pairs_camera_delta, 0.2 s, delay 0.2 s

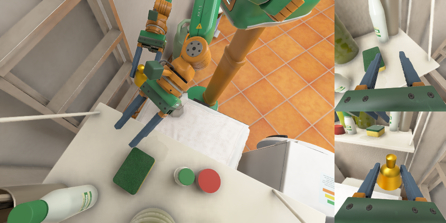R -80 -112 515, -28 96 -5, -96 -27 11, 51. L -92 49 373, -66 72 20, -67 -69 28, 45. Camera 849, 2 -35 -94

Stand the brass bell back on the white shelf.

R: position x=+0 y=+2 z=+0 grip=-10 | L: position x=-9 y=-53 z=+11 rotation rx=+2.1 ry=+10.6 rz=+14.8
